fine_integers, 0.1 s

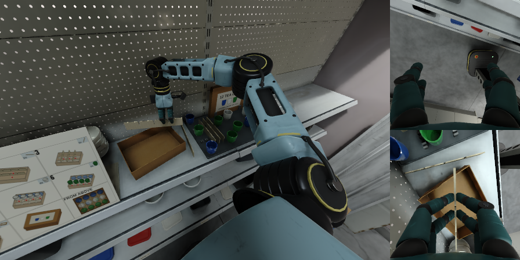R 543 -273 167, -6 3 -100, -81 58 7, 0, tips 18 -7 130, 19 7 131, -19 8 131, -19 -6 129. L 342 441 124, 0 0 -100, 0 -100 0, 112, tips 19 66 131, 19 -66 131, -19 -66 131, -19 66 131. Base. Head -42 43. Camera 115 -55 544, 54 -49 -69, -67 -74 0
54328,-27340,16668,14208,-27565,-886,0,1848,-654,12978,1857,744,13106,-1857,788,13051,-1857,-618,12936,34173,44061,12416,31398,4,-33,11170,1857,6611,13104,1857,-6609,13103,-1857,-6609,13104,-1857,6614,13101,0,0,0,-7329,7561

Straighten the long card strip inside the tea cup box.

54556,-28306,14522,11263,-29317,18,0,1848,10,12724,1857,-984,12216,-1857,-734,12271,-1857,418,12499,34186,44075,12408,31394,3,-56,11170,1857,6611,13104,1857,-6609,13103,-1857,-6609,13104,-1857,6614,13101,-8,-5,0,-7327,7561
